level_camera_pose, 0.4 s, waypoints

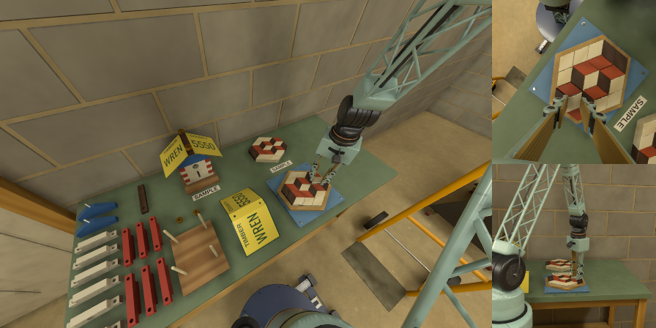R 328 609 426, 0 100 0, -86 0 52, 33. Base. Camera 671, 0 77 64, 100 0 0
R582652356500600500414500552033 B500500500

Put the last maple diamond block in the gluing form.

R582652356500600500415500553048
